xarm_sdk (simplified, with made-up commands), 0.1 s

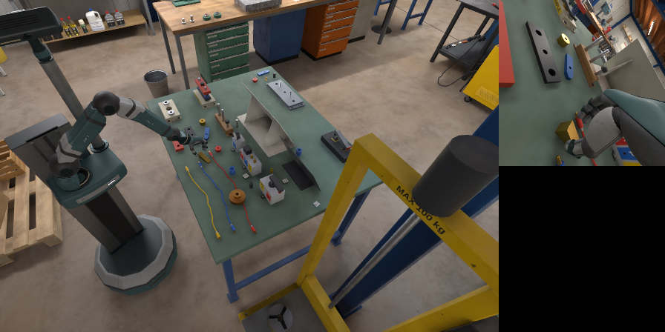R 202 587 53, 27 3 -96, -11 99 0, 44, tips 15 17 125, 21 76 125, 4 76 125. Base. Camera 1162 24 1226, -45 45 -77, 71 70 0
arm.set_servo_cartesian([201.6, 586.6, 52.7, -179.9, 15.6, -173.8])
arm.set_gripper_position(394)
arm.move_thumb(15.2, 16.9, 124.7)
arm.move_index(20.6, 76.4, 125.4)
arm.move_middle(4.4, 76.3, 125.1)
base.move(0.0, 0.0, 0.0)

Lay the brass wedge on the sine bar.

arm.set_servo_cartesian([203.0, 588.3, 30.4, -180.0, 15.8, -173.9])
arm.set_gripper_position(392)
arm.move_thumb(15.3, 17.0, 124.7)
arm.move_index(20.6, 76.2, 125.4)
